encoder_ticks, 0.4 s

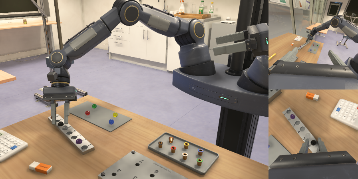R joints 7 68 -30 51 48 55 84, 689 -288 29, 33 41 -85, 79 -62 0, 31. L joints 11 3 -7 128 70 60 51, 395 124 318, 42 -87 -27, -89 -45 5, 110. Torso joints 529. Camera 997 433 447, -63 -68 -37, -73 68 0
2125,2820,1708,2633,2596,2669,3004,31,2169,2077,1971,3507,2845,2731,2626,110,529

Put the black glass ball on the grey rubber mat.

2125,2819,1708,2635,2595,2669,3004,0,2169,2077,1971,3507,2845,2731,2626,110,529
